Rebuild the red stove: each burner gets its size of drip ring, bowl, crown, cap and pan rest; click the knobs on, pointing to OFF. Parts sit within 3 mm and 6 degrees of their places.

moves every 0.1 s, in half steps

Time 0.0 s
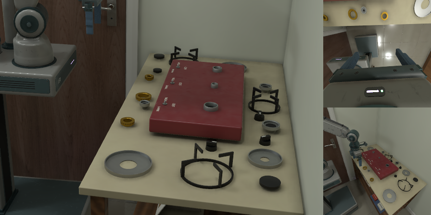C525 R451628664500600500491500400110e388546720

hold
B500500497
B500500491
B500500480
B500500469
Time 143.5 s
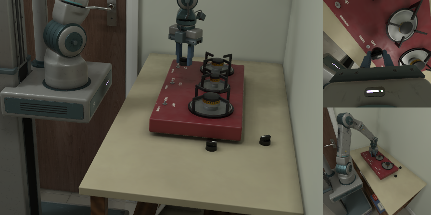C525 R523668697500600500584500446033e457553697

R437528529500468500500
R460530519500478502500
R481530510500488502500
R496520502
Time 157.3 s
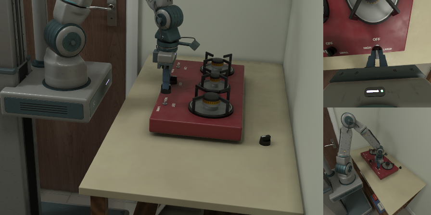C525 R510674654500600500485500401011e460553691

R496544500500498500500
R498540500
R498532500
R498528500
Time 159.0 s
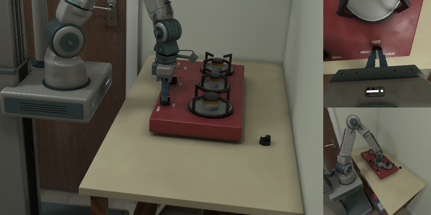C525 R509684654500600501486501401011e468557690

R502496500
R502486500
R502470500
R502448500
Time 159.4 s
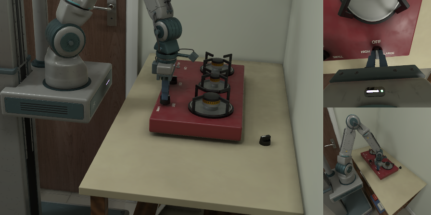C525 R509681654500600501486501401011e465556690

R504446500
R504454500500502500500
R502468500
R500484500
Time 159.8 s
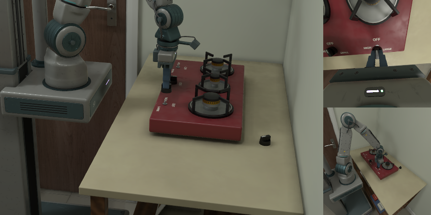C525 R510672654500600501485501401011e457552689

hold
hold
hold
hold
R498516500
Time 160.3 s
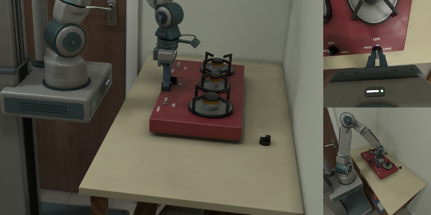C525 R510671654500600500485501401011e457552689

R498532500
R498546500
R496548498
R496542498e539516504
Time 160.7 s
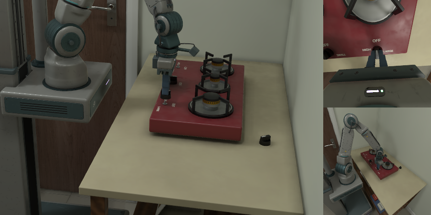C525 R509679654500600500485500401011e464555690

R498534500
R500530502
R500528500
R500532500
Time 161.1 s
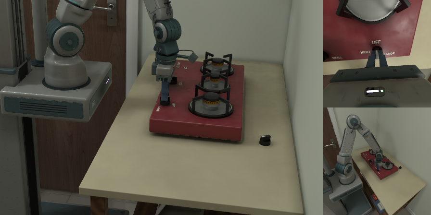C525 R509684654501600500485501401011e468557690

R500540500
R500542500
R500542500
R506502497500500500500
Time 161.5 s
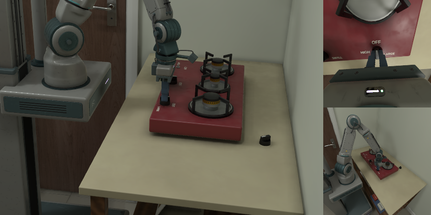C525 R509684654501600501485501401011e469557690

hold
hold
hold
hold
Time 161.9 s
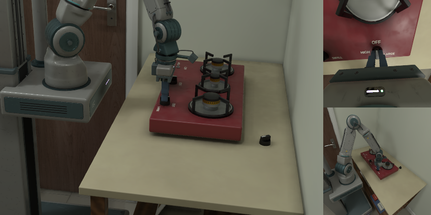C525 R509684654501600501485501401011e468556690

R504502498
R502500500
hold
R500494500
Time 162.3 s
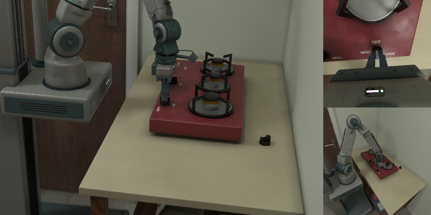C525 R509684654501600501485501401011e468556690

R502484500
R502466500
R502444500
R502446500
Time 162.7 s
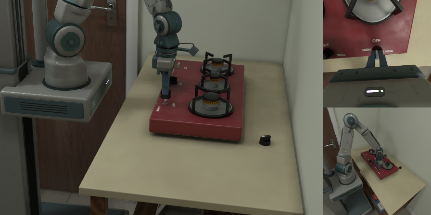C525 R510676654501600501485501401011e462554690

R502456500
R502470498
hold
R500498500
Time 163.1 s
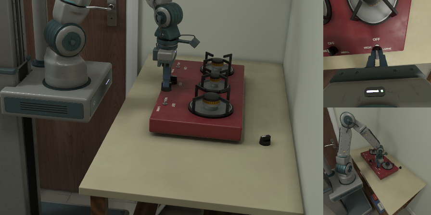C525 R510671654501600501485501401011e457551689

hold
hold
hold
R498514500
R498528500
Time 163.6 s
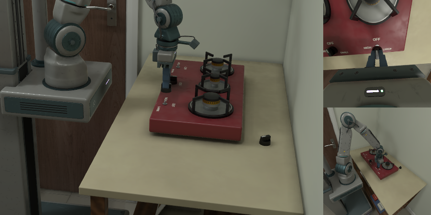C525 R510673654501600501485501401011e458552689

R498540500
R498544500
R496538500e537516506
R498530500
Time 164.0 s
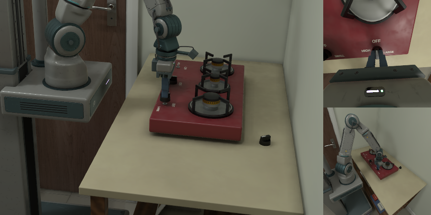C525 R509681654501600501485501401011e465555690

R500526500500498500500
R500526500
R500526500
R500532500
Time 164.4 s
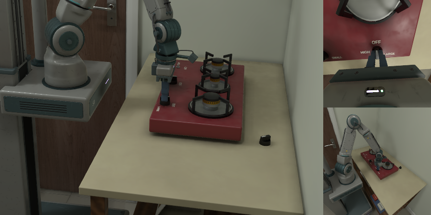C525 R509684654501600501486501401011e469556690

R500540500
R500548500
R504502498
hold
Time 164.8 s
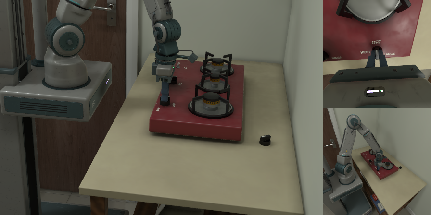C525 R509684654501600501486501401011e468556690

hold
hold
hold
R502500498
